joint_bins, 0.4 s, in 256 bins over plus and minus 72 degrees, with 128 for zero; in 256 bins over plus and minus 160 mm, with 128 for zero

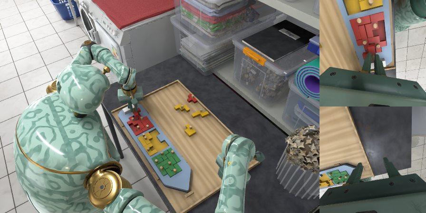R joints 125 70 -99 112 -121 116 6, 490 -356 166, -1 0 -100, -7 -100 0, 60. L joints 103 55 -87 138 124 -111 5, 393 197 97, 0 -1 -100, -91 42 0, 10. Torso joints 160. Base. Camera 131 -606 1014, 30 60 -74, 85 -52 -7

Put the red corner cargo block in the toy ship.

128 128 128 128 128 128 128 139 127 129 128 129 127 129 130 1 128 128 128 128
